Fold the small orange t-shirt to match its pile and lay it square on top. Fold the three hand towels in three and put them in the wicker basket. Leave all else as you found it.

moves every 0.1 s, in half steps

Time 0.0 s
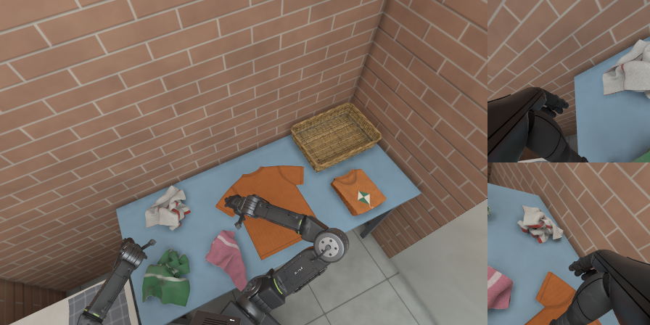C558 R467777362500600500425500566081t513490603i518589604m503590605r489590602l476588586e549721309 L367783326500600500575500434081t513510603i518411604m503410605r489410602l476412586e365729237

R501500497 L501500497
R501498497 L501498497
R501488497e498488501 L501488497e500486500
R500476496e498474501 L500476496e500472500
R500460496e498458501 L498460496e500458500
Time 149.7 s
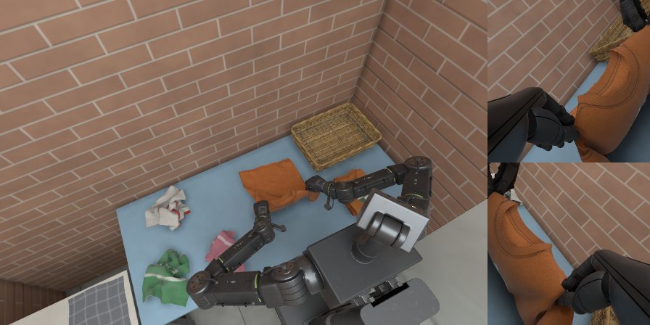C558 R550795392478595520429470564000t512534604i518543606m504542605r489538602l476540592e650749386 L499795369499595530503530405000t513464605i519455606m504464603r489462602l476460592e445754282

R515538466495496494500 L516538468493506499500
L510522480
R504510489
hold
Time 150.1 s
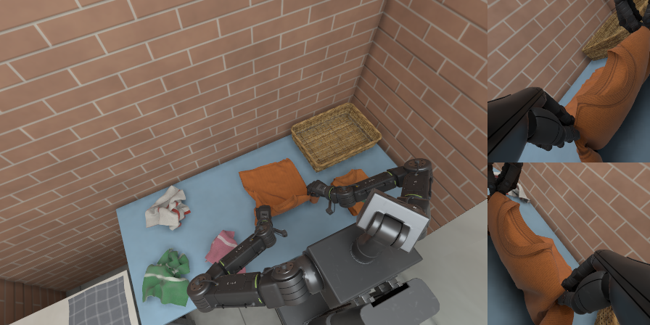C558 R552798389479596518428472564000t512534604i518543606m504542605r489538602l476540592e651751385 L501799366500596528501528404000t513464605i519455606m504464603r489462602l476460592e445755280

R501502497500498500500
hold
hold
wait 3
R504512489499498498500e499496503 L504512489498502501500
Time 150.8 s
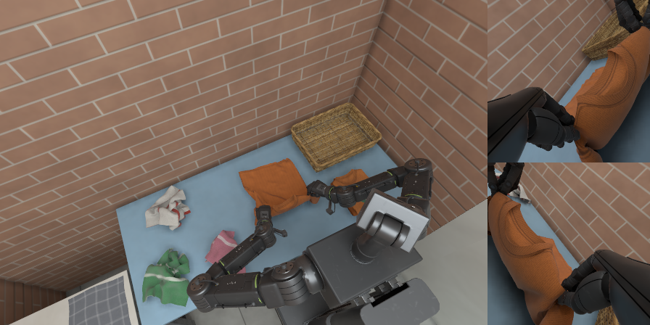C558 R552798389479596518427472563000t512534604i518543606m504542605r489538602l476540592e651751384 L501799366500596528501528404000t513464605i519455606m504464603r489462602l476460592e445755280

R510524480499496498500e502498499 L509524481497504499500
R515540466496494497500e507506492 L514540465496508500500
R521550455496492497500 L520550453496510500500
R525556449496490497500 L524556447496510500500
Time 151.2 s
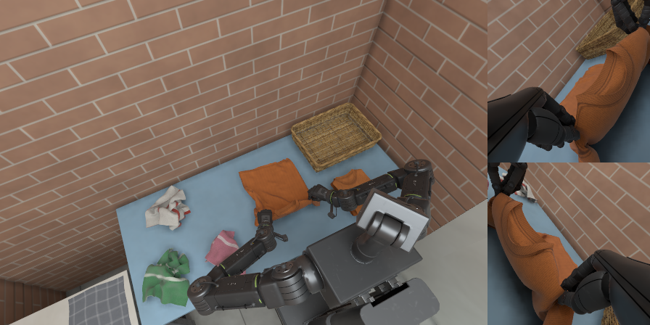C558 R554804384480597516425474561000t512534604i518543606m504542605r489538602l476540592e652752383 L503804361500597526497526403000t513464605i519455606m504464603r489462602l476460592e446755277

R527558445498490496500 L525558444496510500500
R527558445499490498500 L526558443497510499500
R526558443499492498500 L526558442498508501500
R526558443500492500500 L526556442500508500500
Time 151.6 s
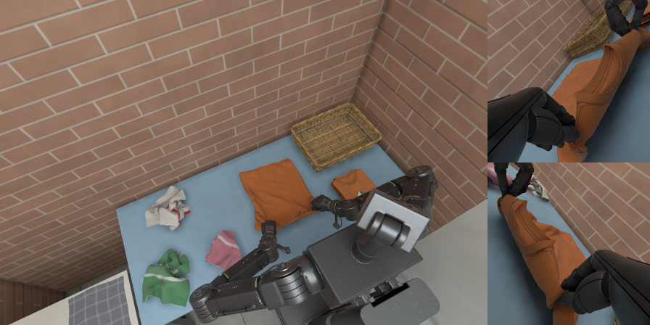C558 R558813375480597514421476557000t512534604i518543606m504542605r489538602l476540592e655756379 L507813352502597524492524403000t513464605i519455606m504464603r489462602l476460592e448758272

R527556441501494502500 L525554440500506500500
R528552443502494504500e512520474 L524550442502506499500
R526546448502496504500 L522546448504504498500
R522536457502496504500 L519538456504504500500
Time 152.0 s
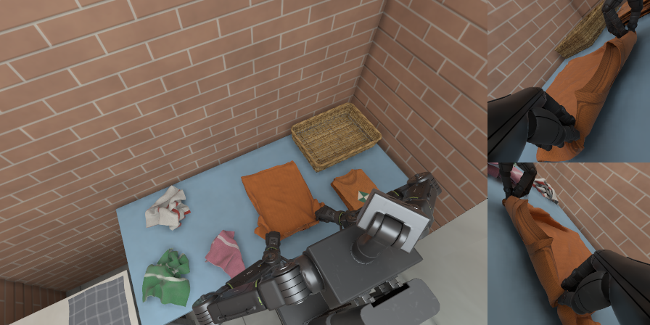C558 R562822366478597515420474554000t512534604i518543606m504542605r489538602l476540592e657761374 L511822342503597525489526404000t513464605i519455606m504464603r489462602l476460592e450760266

R516528468 L515528466
R510518480 L508518479502502499500
hold
hold
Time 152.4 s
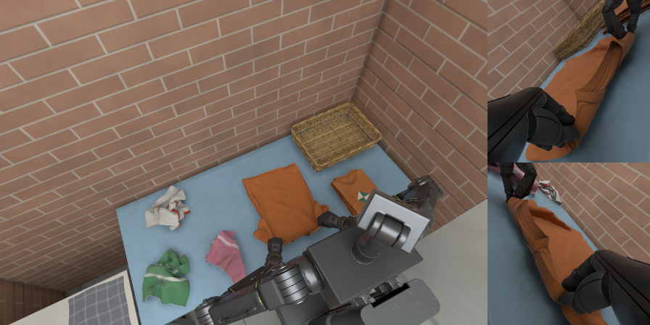C558 R564826361477596515420473553000t512534604i518543606m504542605r489538602l476540592e658762371 L513825338504596527488527405000t513464605i519455606m504464603r489462602l476460592e451761264

hold
L502502499
hold
R501502502
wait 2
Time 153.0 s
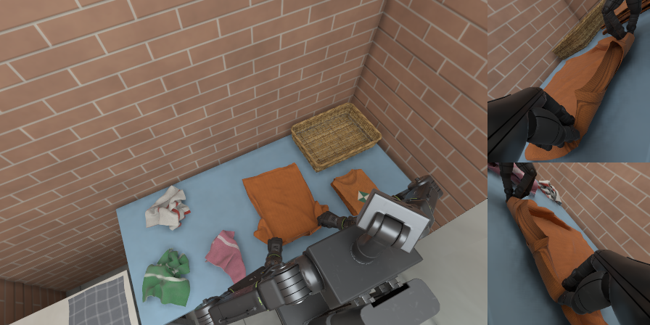C558 R564826362477596515420473553000t512534604i518543606m504542605r489538602l476540592e658762372 L513825338504596527488527405000t513464605i519455606m504464603r489462602l476460592e451761264

hold
hold
R500502500501500502500t507537476i496476487 L501502497501500502500t506460474
R501502497t505527486i498485493m500496497r499506501l499505501 Lt504472484i498517492m500499499r500494501l499495501
R501502497503498501500t502503497i499505500m499510500r499514501l498514502 L500502496503502501500t501498497i499499499m499486502r499488501l498486501e495494504
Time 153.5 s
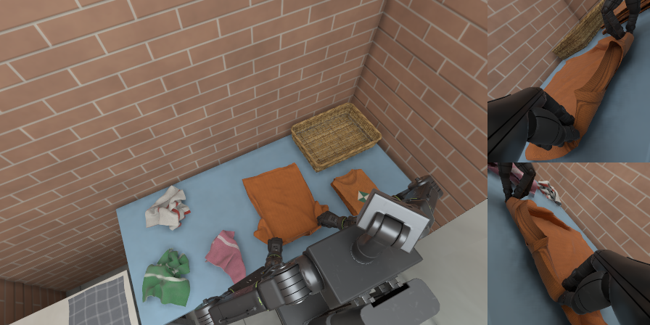C558 R564826362477596515420472553000t511534604i518544606m504543605r489541603l476542592e658762371 L513825338503596527488527405000t513463605i517453607m504462603r489459602l476458592e451761264

R505502496503496501500t501485500i499517500m500516500r499519500l500523500 L502502495503504501500t500518500i500486500m499477502r500479501l500477500
R504500494501494502500t501480501i500518500r500517499 L501502493502506499500t500524500i500484498r499480500l501482499
R506500493500492500500t501479501i500516498m500514500r501511499 L501502493500506500500t500524500i500483498m500483501r501488499
R505500491500492500500t500491500i500507499m500507500r501507500l501505499 L502502490500508500500t500510500i500493499m500493500r501495499l501495499
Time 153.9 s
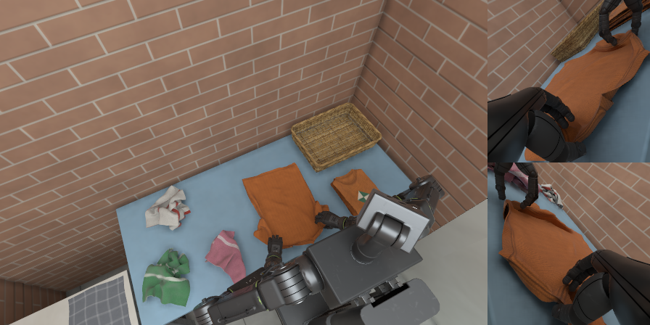C558 R565825361476596515418472550032t513516604i517562605m503560605r489560602l476563592e659762371 L513826337504596528484528405034t513485604i518437605m503439605r489439602l476438592e450760264

R507502490500492500500t500498500i500501499r501503500 L504502489500508500500t500501500i500499500
R507502488500490500500 L502502486498510501500
R511500486498488496500 L503500483496510502500r500499500
R512498483497486495500 L506500480495512503500
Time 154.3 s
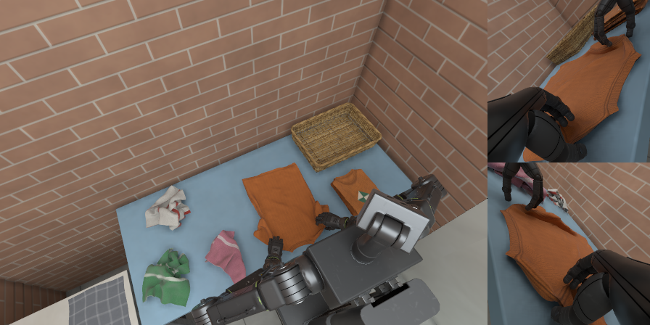C558 R566825359476596513415473545034t513516604i517562605m503562605r490562602l477564592e660760371 L513825335505596526479527406034t513484605i518438605m503438605r489438602l476436592e450758263

R513498481496486491500 L507498477492514502500
R515498480495484489500 L506498475488516503500
R516496482493482486500 L505496478485518505500
R514494487492482484500 L502494481483520506500
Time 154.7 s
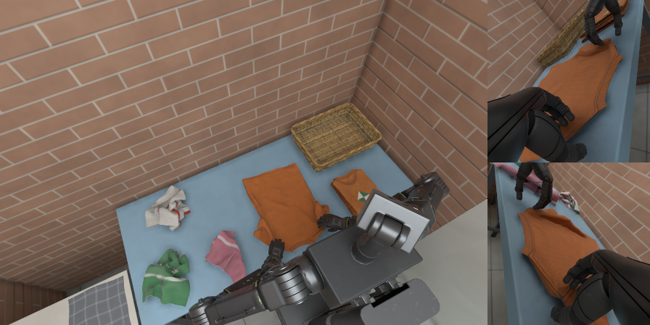C558 R569825356482598508409480537033t513516604i517562605m503562605r490562602l477564592e661757372 L514825331505598519469519407033t513484605i518438605m503437605r489437602l476436592e448755263

R511492495493480481500 L499492487481520507500
R511486504493480475500 L489486494476520509500
R511478510491478471500 L482478500470522512500
R512470516492476468500e482446546 L477470502470524512500
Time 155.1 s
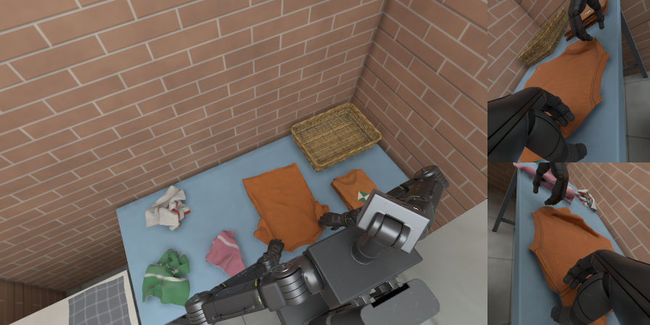C558 R571822357496600502404495526033t513516604i517562605m503562605r490562602l477564592e660752377 L512822330501600504457504410033t513484605i518438605m503437605r489437602l476436592e445751267

R515466522494476472500e485440543 L475466503473524513500
R514464531494478478500 L468464508480522509500
R512462541498480486500 L463462515486520509500
R508462549498482492500 L459462526493518503500
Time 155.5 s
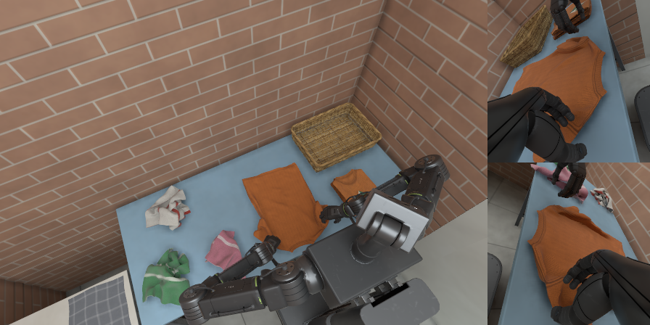C558 R574815362508600500401508513033t513516604i517562605m503562605r490562602l477564592e658742383 L506815331494600493446491416033t513484605i518438605m503437605r489437602l476436592e442744271

R503464554499484494500 L457464531496516502500
R500470551498488496500 L462470531498512501500
R500476542499492498500 L468476526498508501500
R501486526 L481486516
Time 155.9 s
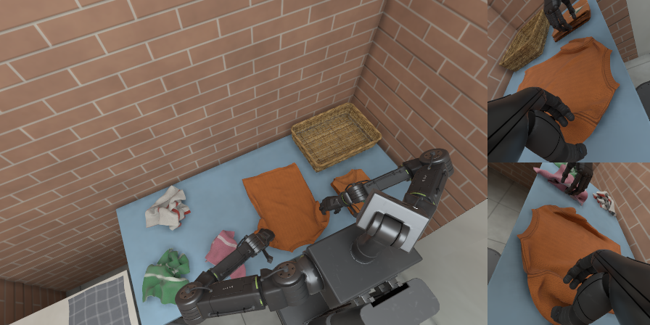C558 R574810371510600499401510506033t513516605i517562605m503562605r490562602l477564592e659734384 L500810337493599492440490420033t513484605i518438605m503437605r489437602l476436592e441739271

L490494507500502500500
R501500502 L498500501
hold
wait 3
L502502499
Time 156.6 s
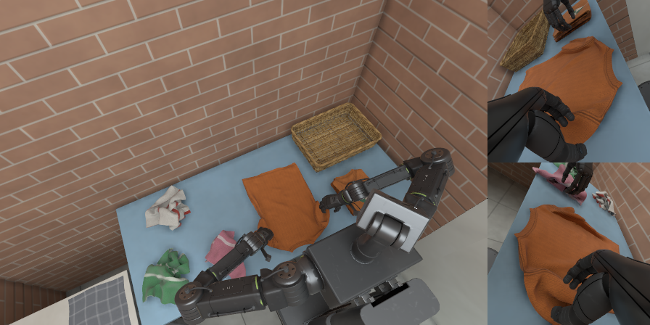C558 R574810372510600500401510506033t513516605i517562605m503562605r490562602l477564592e660733384 L499810337493599492440490421033t513484605i518438605m503437605r489437602l476436592e440738271

hold
hold
R489500496501496502500r500501500 L493500519503502501500
R479498492502494504500 L485498543504504500500
R459494488501490506500 L473494574506508499500
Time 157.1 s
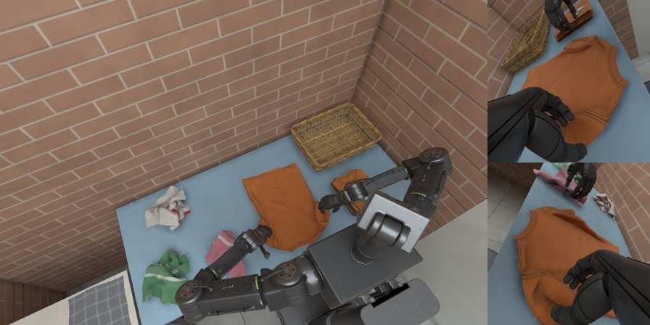C558 R572809371509600500400509504033t513516604i517562605m503562605r490563602l477564592e658734385 L498809341493600494439491422033t513484605i518438605m503437605r489437602l476436592e440738273

R445494486499486507500 L464492598509510500500
R434494482500484509500 L461492609511512499500e497498568
R430494482500484509500 L461492614511512499500
R426496479500486509500 L463494610511512499500
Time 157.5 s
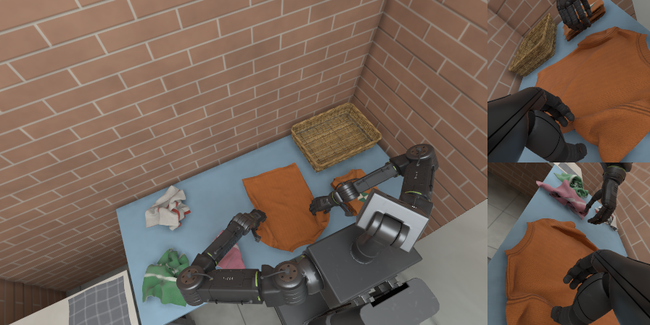C558 R560808369504600501400504495033t513516604i517562605m503562605r490563602l477564592e649736391 L491808360494600499433495426033t513484605i518438605m503437605r489437602l476436592e440739284

R424496478499486507500e422510537 L464496607512510501500
R421498477501486506500e417510535 L467496604512510501500
R418500477500486504500e412508533 L470498600510510502500
R416500476500488504500e406510526 L472500595508510503500
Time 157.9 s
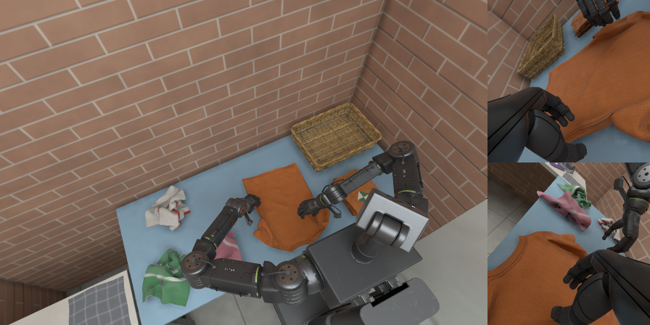C558 R546807365502600500401502487033t513516604i517562605m503562605r490563602l477564592e635738397 L485808379494600505429499430033t513484605i518438605m503437605r489437602l476436592e441740296

R414502476500488504500 L474500592508510503500
R411504475499488503500 L476502591508510503500
R408506474499488503500 L479506587507510506500
R403510473501490502500 L482512584505508506500
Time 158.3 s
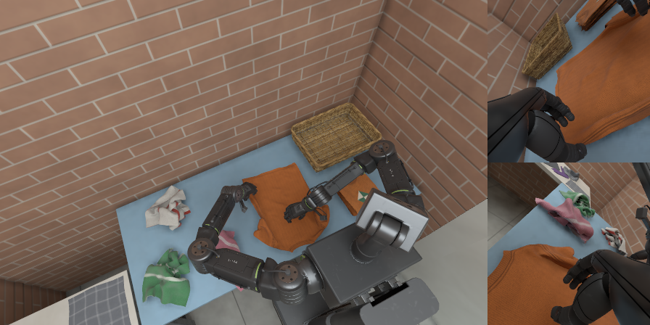C558 R531808362501600500402501480033t513516604i517562605m503562605r490563602l477564592e618741400 L481808394492599509424500435033t513484605i518438605m503437605r489437602l476436592e445743308

R400516472501490502500 L483516581505508506500
R396520471501490502500e385508490 L484522578507508506500
R393524471501490502500 L485526576507508506500
R391528470501490502500 L487530572507508506500
